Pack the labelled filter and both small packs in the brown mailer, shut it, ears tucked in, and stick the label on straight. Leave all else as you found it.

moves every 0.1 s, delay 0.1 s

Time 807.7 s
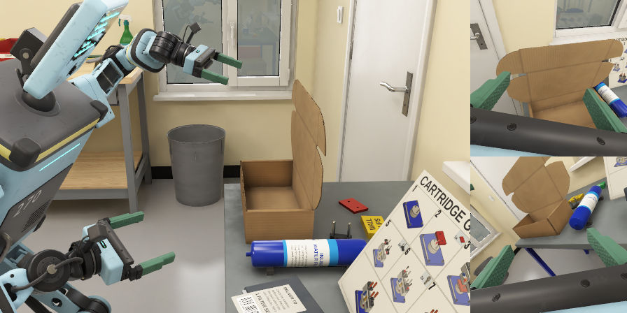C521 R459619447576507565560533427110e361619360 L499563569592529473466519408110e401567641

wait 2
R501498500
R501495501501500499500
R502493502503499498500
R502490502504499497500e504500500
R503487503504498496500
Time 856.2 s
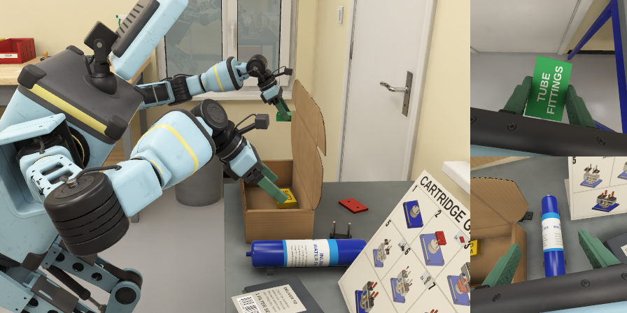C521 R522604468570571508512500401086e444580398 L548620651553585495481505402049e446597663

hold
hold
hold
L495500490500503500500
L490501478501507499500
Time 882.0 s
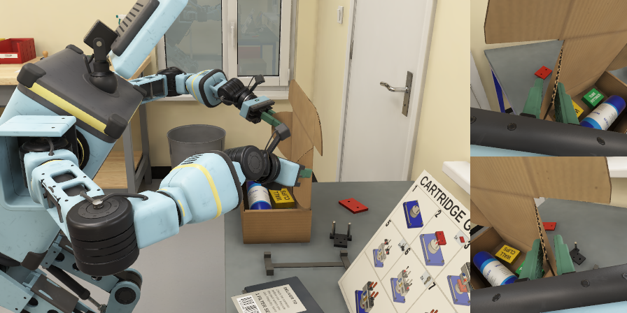C521 R537603490567535565570500428032e445589398 L534605583571534438434500425033e437589670

R487491478501490500531e481509489 L485491521499510500530e481507509
R495496485502488499500e492513496 L493495515498512500500e490514505
R500498490503487499500e499514500 L498497512498513499500e497515501
R503499492504485499500 L501498508497515498500e505515497
R505500494505483498500 L503500506495518498500e514515493
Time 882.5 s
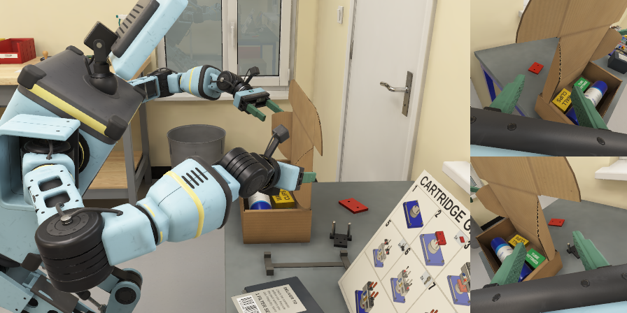C521 R532600481555532577581501442070e439594395 L529601592559533426422499437070e431593672

R506501495505482498500 L506501506495518497500e519516490
R506501495505482498500 L506501506495518497500e521515488
R506501495505482498500 L505501506495518498500
R506502494505482498500 L505501507495518498500
R506501493505483498500 L505501507495518498500
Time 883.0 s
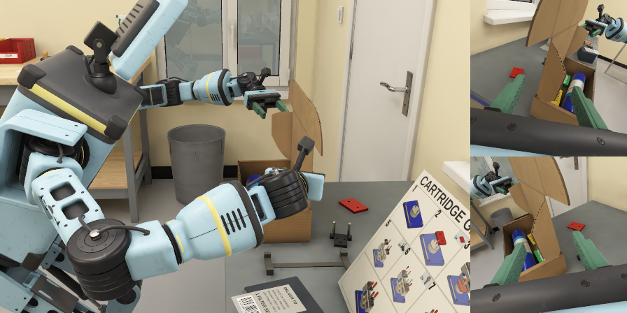C521 R535600477527523594596502472070e449602402 L532602595532523408406498467070e441601667

R507501494504484498500 L506502507496517498500
R512500496504486499500 L512502505496514498500
R518501498503488499500 L518501503497512498500
R521501500502492499500 L522501501498508499500
R522501503 L523501499
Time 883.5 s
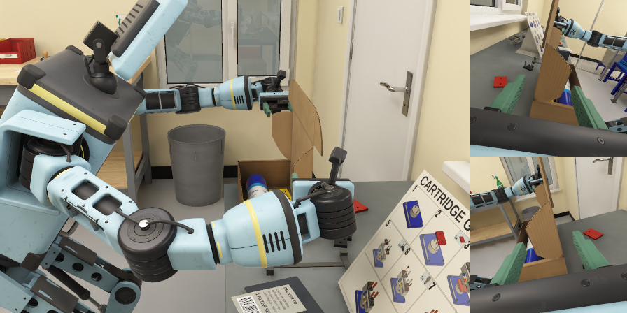C521 R541600474499514599600500501070e465604417 L537602599504514401400500496070e458603652

R517500503 L517500498
R508500502 L508500499501500500500
hold
hold
hold
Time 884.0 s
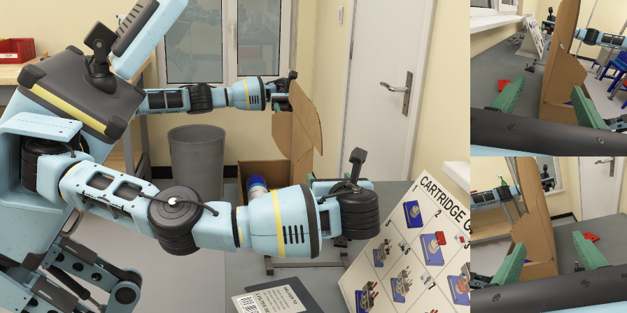C521 R548600475497514599600500503070e473600428 L544602598501514401400501499070e468600641

R498501510 L499500490
R495501521 L497499479500499500500
R493501527500500499500 L495499473500499499500
R492501529 L494499472
R490501530500500499500 L492500471500499499500
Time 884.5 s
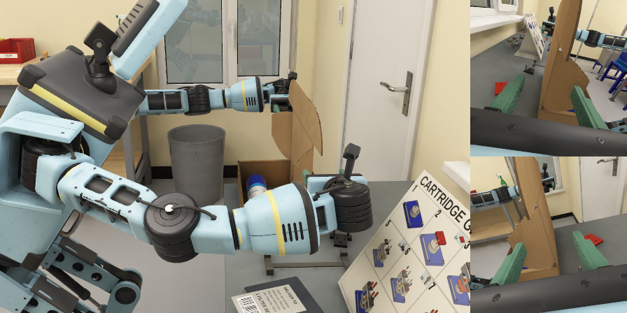C521 R546601483497514599600499503070e472603426 L543602591502514401400501498070e465602644

R488501528e494504492 L491500472
R487500528 L489500472
R487500528 L490500471e496500505
R490500525 L492500474e499500502
R492500521 L494500478
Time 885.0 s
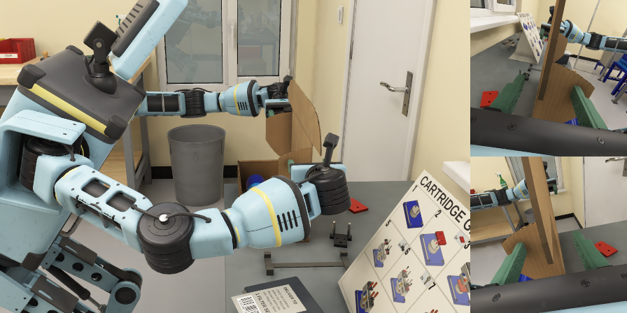C521 R539601500497514599600498503070e469606422 L537602573503514401400502497070e462605648

R495500514 L497500487
hold
hold
hold
R497501500500500496460 L496501499501500497460
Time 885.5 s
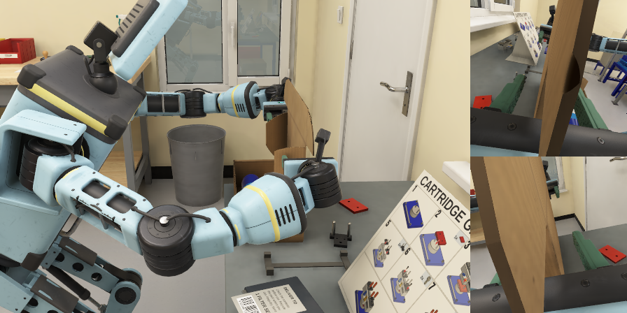C521 R538601505497514599600498503070e469607423 L536602569503514401400502498070e462606647

R492503500499500492460 L492502499501500493460
R488504500499500488460 L488505500502500488465
R485506500499500485469 L485506500503500485500
R484508499499500484500 L483508499503500483500
R483510500498500483500 L483509499503500482500
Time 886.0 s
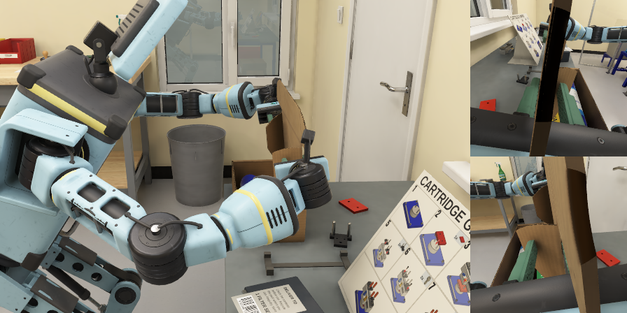C521 R533602504499515599598481504030e465609418 L531603569505516401402519498027e458608652

R484512500498499483500 L485511499503501483500
R485513500499499483500 L486512499503501483500
R485515500499499483500 L486513499502501483500
R486516500498499482500 L486514499503501483500
R487517500498499482500 L487515499503501483500
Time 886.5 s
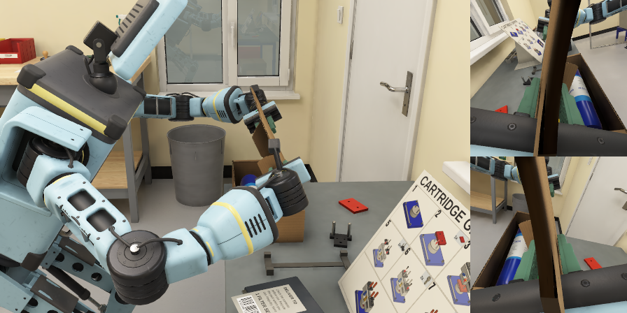C521 R524607504504517599587450505027e457614412 L522609569509517402413550501027e449613657

R488516500498498483500e488506492 L488515499503501483500e488506507
R489517500498498483500 L489516499503502483500e488506506
R490518500498498483500 L491517499503502483500e489508504
R491518500499498484500 L492517499502502484500
R493518500499499485500 L494516500502501485500
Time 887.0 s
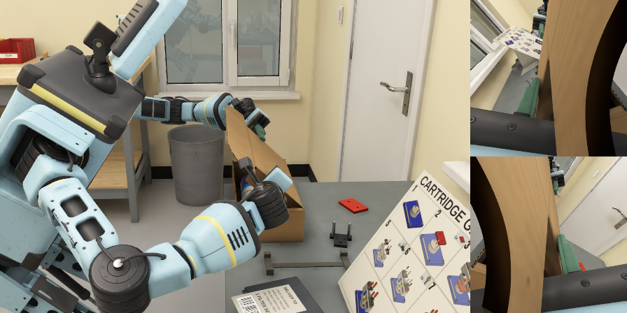C521 R517616504507518598562422510027e449620407 L515618568513518403437578506027e441618661

R495515500499499488500 L496513500501501488500
R497511500499499491500 L497510500501501491500
hold
hold
R502499501500500503500 L502497499499500503500
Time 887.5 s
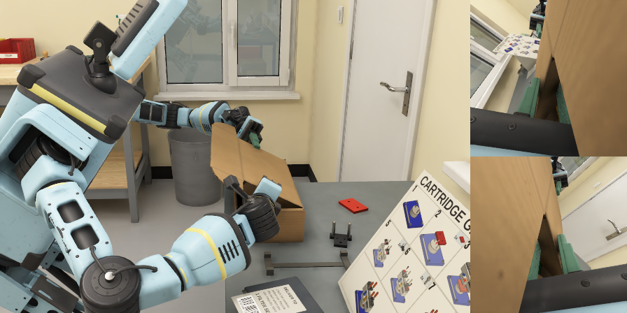C521 R515621504509517598548413511027e447623407 L513623568514517403451587508027e439621662

R504495501500501507500 L504494500499499507500
R506491501500502512500 L505489500499498511500
R507487501500502515500 L507486500499498514500
R508486500500501516500 L508485499498499515500
R509487500501501515500 L508486499498499515500
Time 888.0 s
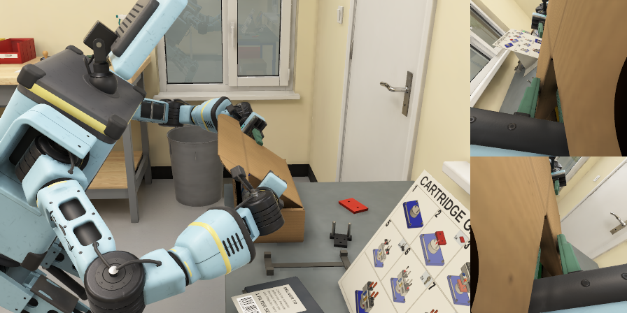C521 R517617504508518598561421509027e449620407 L515619569514518403439579506027e441618661

R507490501501501512500 L506489500498499512500
R505493501500501508500 L505492500499499508500
R502496501500501504500
L501498499499500501500
R500500500
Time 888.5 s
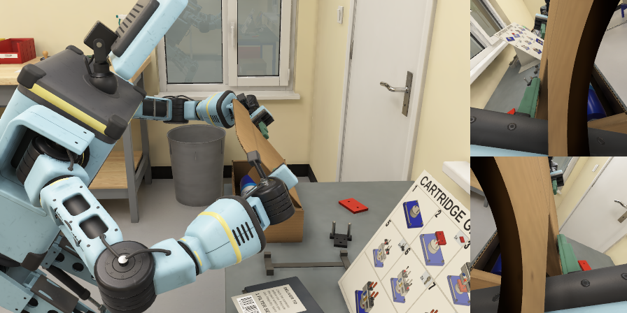C521 R520612504506518598575435507026e453617409 L518613569511519402425566504027e445615660

L500500499500500500500
hold
R500500500500500500538 L500500500500500500539
R502498500500500502500 L501498501500500501500
R504497499500500503500 L503497501500499503500
R505496499500500503500 L504496501499499503500
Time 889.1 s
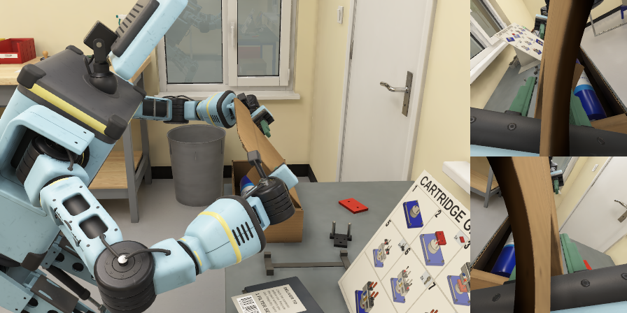C521 R520612504506518598576436507050e454616409 L518613569511518402424564503054e446615660

R504496499500500503500 L505496501499500503500
R504495499501500503500 L505496502499500503500
R505496497501501503500 L504497503500500504500
R504497492500501503500 L503497508
R503498485 L502498515500500501500e496495505
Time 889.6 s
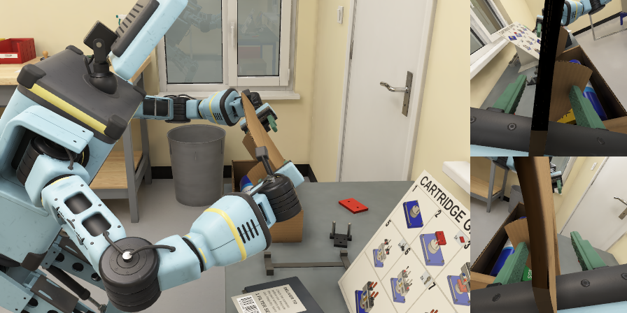C521 R523610502505518598580440507064e455615410 L521611570510518402420559503065e447614659

R502500476500500500500e492495491 L500500524e491495509
R500501469500500498500 L498501531500500498500
R498500461499499495500 L495500539501500495500
R497500457498498492500 L493500542503501492500
R495496466496497489500 L492496534505503489500
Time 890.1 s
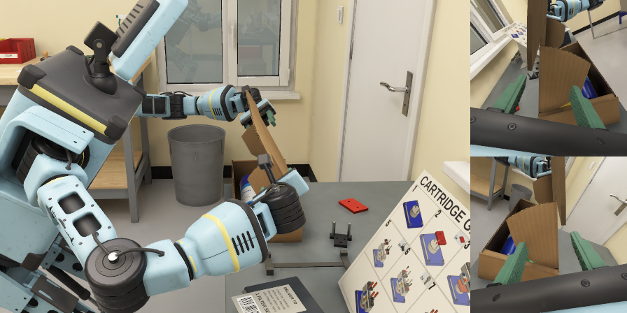C521 R523610486505519598577437508064e448613404 L520610587511519402422563503065e440611665

R494492477494496486500 L492492522507505487500
R493490483493495485500 L492489516509505486500
R493489485492495485500 L492489515509504485500
R493489486492495485500 L492489514508505485500
R494489485493495485500 L492490514508505486500
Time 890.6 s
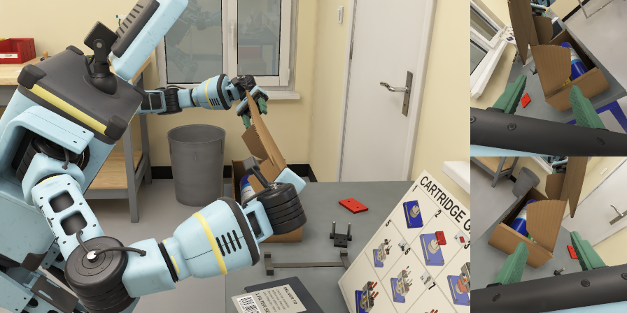C521 R519605475504529596559422521064e446609401 L516606598510529405440578517065e437608667

R494490485493496486500 L493490514508504487500e495488505
R494491486494496487500 L493491513508504487500
R495492489495497489500 L494492511506503490500
R497495493496498492500 L496495507504502493500
R499497497 L499497503502502496500
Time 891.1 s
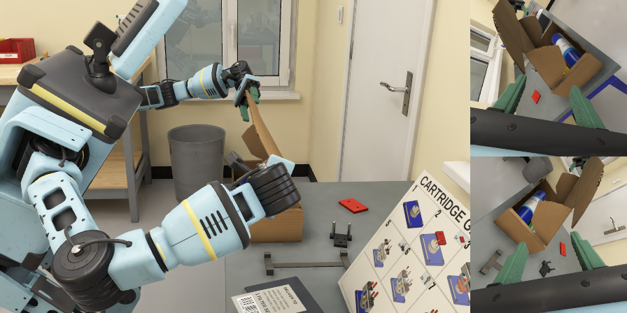C521 R516600467506540592535413535064e442605398 L512601605511539409463587533065e433602670

R500499499 L500499501501501499500
R500500500500499500500
R500500500
hold
R501499500500500500509 L500499500500500500509
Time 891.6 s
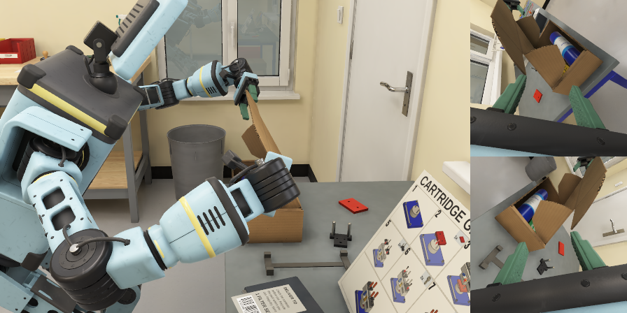C521 R516599466506541591532413537064e443604398 L512600606511541409465587535065e434602670

R503494502497499499500 L502494501503501499500
R506487505494498497500 L505488501506502497500
R510479510492496494500e521484511 L510480497509504495500
R512475513490495493500e527480516 L514475491511505494500
R512472516488495492500 L516472483512506493500
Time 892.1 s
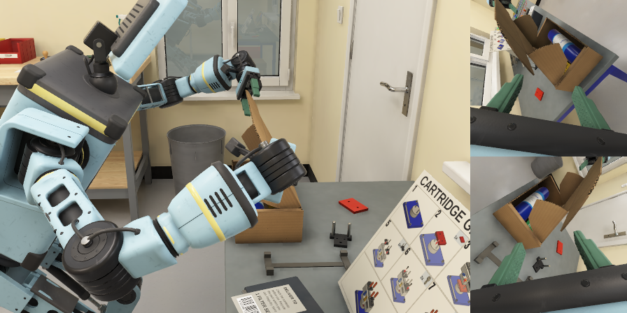C521 R519593469504549587525415547073e452599403 L515594605509549413472585545074e443598666

R511474520487495492500 L517472476513506493500
R509475525487494492500 L515474471514506493500
R507478529487494492500 L512477467514506492500
R503481533487495491500 L507480466513505492500
R500485533488495492500 L502485468512505493500e517477480
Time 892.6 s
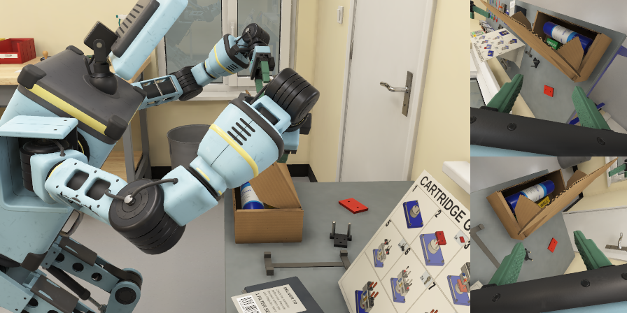C521 R524579482504568573507427568073e466586417 L523580590508568427490573568074e460585652

R497489527491496494500 L497490474509504495500
R496494519494497496500 L496494482506503497500
R497497510 L497498491503501498500
hold
hold
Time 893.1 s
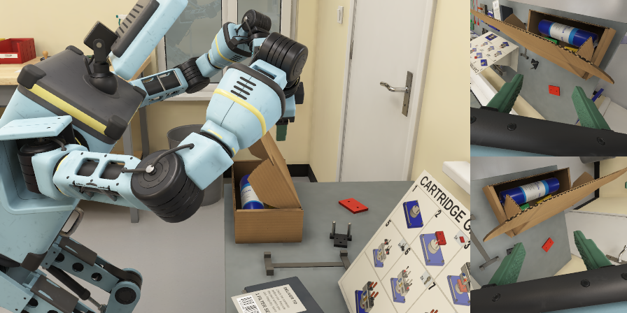C521 R523575493506576564497436577073e470581423 L522576580510576436499564577074e463580647

hold
R491505500 L491505500
R481510500 L482510499
R475514499 L475514499
R473517499 L473516499
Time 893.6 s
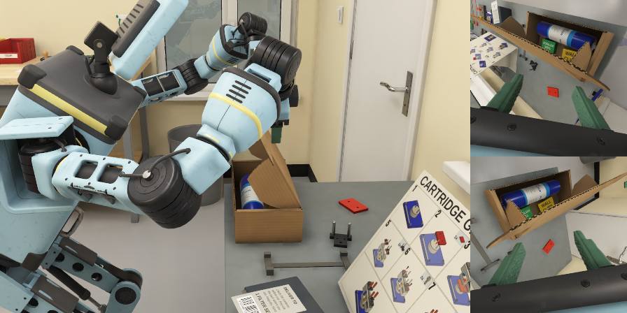C521 R519577493507576564497436576073e468583420 L518578580510576436499564577074e461582650

R472520499 L472519499
R472520499e482510480 L473521499
R474521499 L474522499
R476524499 L475524499
R478526499 L478526500
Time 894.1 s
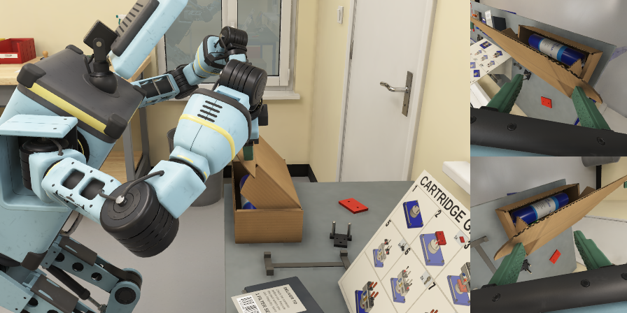C521 R503589493507576565497435576073e458591407 L501590580511576436499565576074e449591662

R480527498 L480527500
R481529499 L482528500
R483530499 L483530499
R485530499 L486531499e482505510
R487531499e484507489 L487532500e483505508
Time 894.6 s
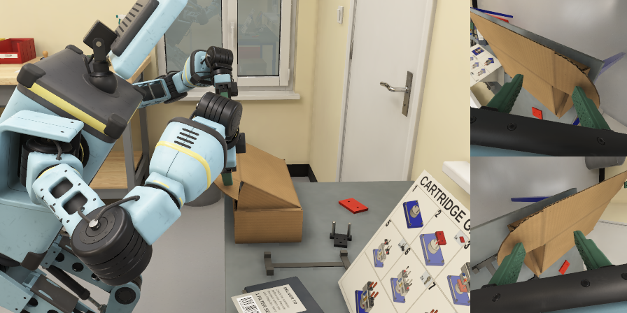C521 R493605492507576565497435576073e448598400 L491605579510576436499565576074e438596668

R489532499 L489531500
R490532500 L491532500
R492534500 L493534500501500500500
R494534501 L495534499
R497533504 L497532496
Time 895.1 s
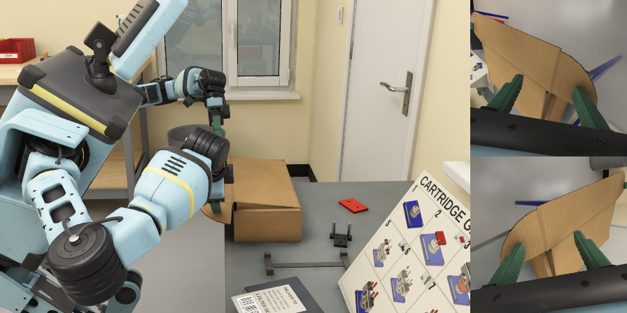C521 R487623492507576564497436576073e440603396 L486623579510576436499564577074e431601671

R498530508 L499530491
R498523516 L500523484
R498516520500500500500 L500516480
R499512516500500499500 L500513484500500499500
R500511508500500498500e503502502 L501511492500500498500e502502498
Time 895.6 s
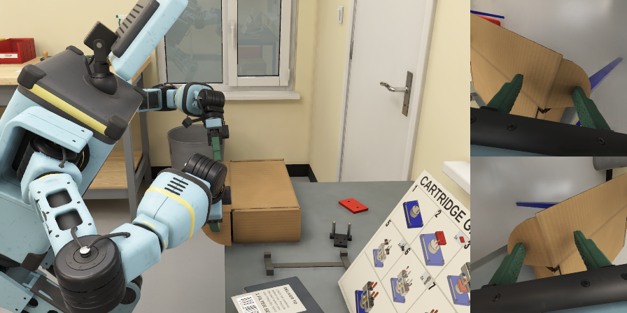C521 R487636499507576564497436577073e444609400 L485636572510576436500564577074e435607669

R500507503500500498500 L501507497
hold
hold
hold
R501500501
R501501502 L501500499
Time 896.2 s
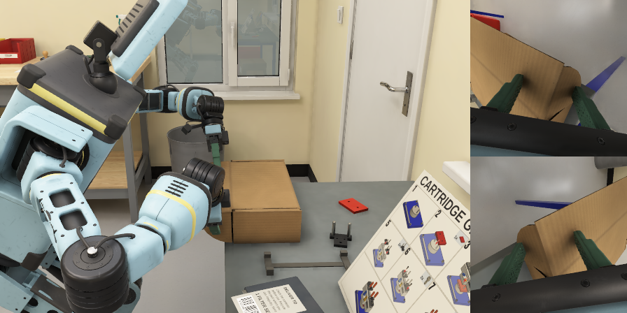C521 R486638501508576564495436577073e444608400 L486639571511576436501564577075e435607668

L501500498
R500500502 L500500497500500499500
R500501502500500498500 L500501498500500498500
R501501501500500497500 L501501499500500497500
R501502500500500497500 L501502500500500496500
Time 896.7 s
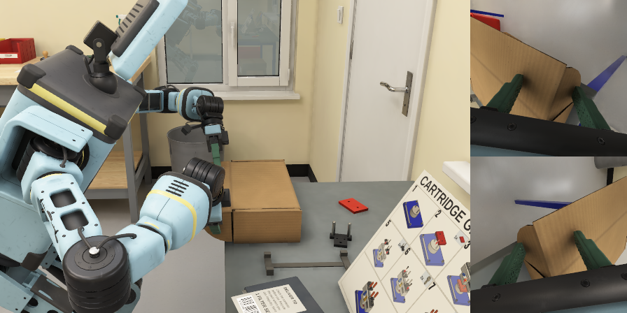C521 R487638501509576564495436577074e444609400 L486639570512576436501564577075e435607668

R501502500500500496500 L501502500500500496500
R501502500500500496500 L501502500500500497500
R501502500500500496500 L501502500500500497500
hold
L501501500500500499500
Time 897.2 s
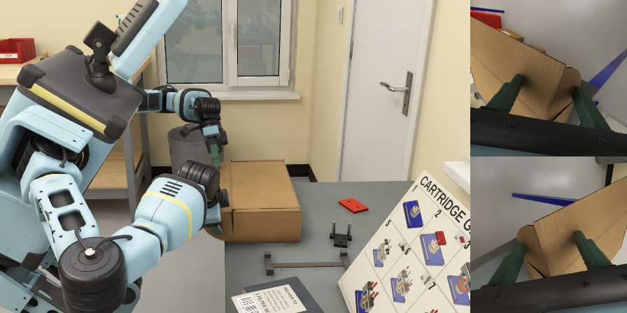C521 R487638501515575564490436576074e442609399 L486639570518575436506564577075e434607669

L501501500
hold
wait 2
R500502500500500501500
R500502501501500501500
R501502501502500500500 L501502500499499501500
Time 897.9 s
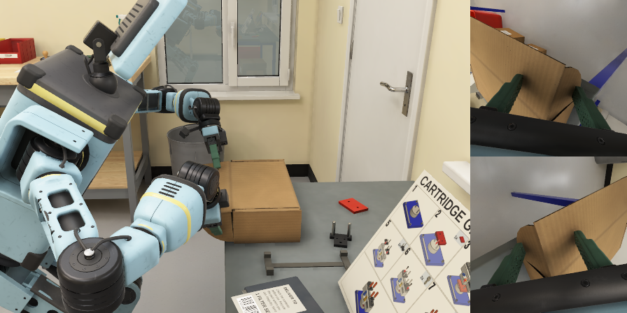C521 R487638501514575565490436576074e442609399 L486639570518575436507564576075e433607669

R501502501502501500500 L501502499498499500500
R500502501502501500500 L501502499498500500500
R500502501502500500500 L500502499498500500500
R501502501502500500500 L501502499498500500500
R501502501502500500500 L501502500498500500500
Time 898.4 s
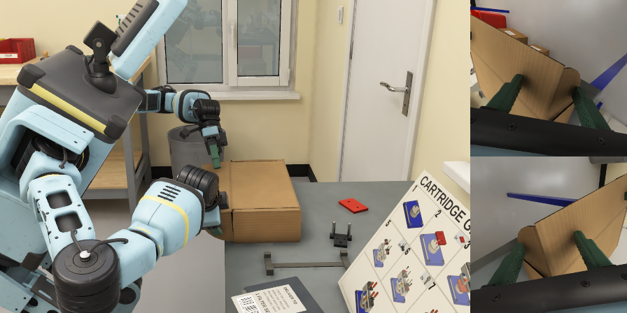C521 R487639502515572568490432573074e440609398 L486640570518572433506567574075e432608670

R501502501502500501500 L501502500498499500500
R500502501502500501500 L500502499498499500500
R500501501502500500500 L500501499498500500500
R500501501502500500500 L500501499498500500500
R501501501502500500500 L501501499498500500500
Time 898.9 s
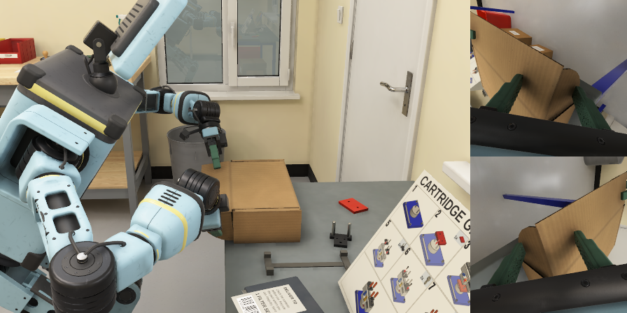C521 R487639502515569571491430570074e439610397 L486640570518569430506570571075e430608670

R501501501502500500500
hold
L501501499499500500500
hold
hold
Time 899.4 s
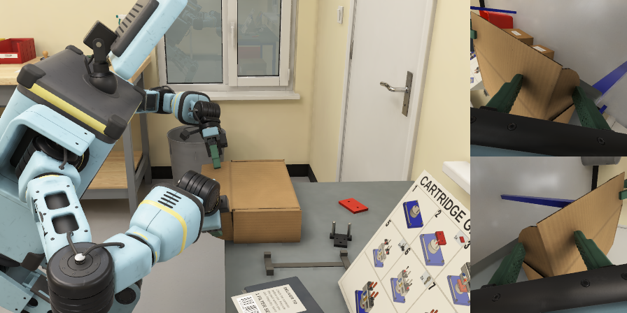C521 R487639502514568572491429569074e439610397 L486640570518568429506571570075e430608671

R500501501498500500500 L500501499501500500500
R500500500496500500500 L500500500503500500500
R501500500496500500500 L501500500505500500500
R501500500496500500500 L501499500505500500500
R500500500
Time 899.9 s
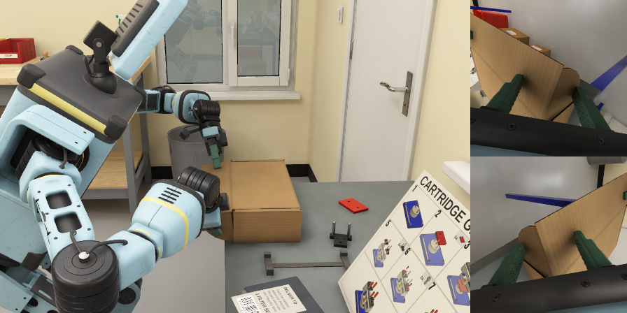C521 R487639501514572568491432573074e440610398 L486640570518572433506567574075e431608670

R500500500499500499500
R501501500500500497500 L500502500500500498500
R501502501500500495500 L501502500500500495500
R501503500500500495500 L501503500501500494500
R502503500500500495500 L502503500501500494500
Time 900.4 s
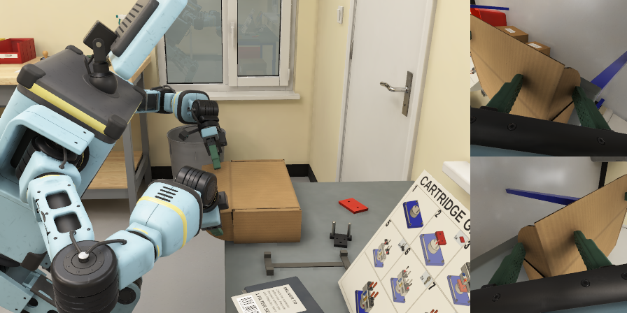C521 R487639502519571568486434573074e440610398 L486640570522572434510566575075e431608670

R502504500499500494500 L502503500500500494500
R502504500499500494500 L502503500501500494500
R502504500500501494500 L503503500501500494500
R503504500500501494500 L503503500501500494500
R503504500499500494500 L503504500500499494500
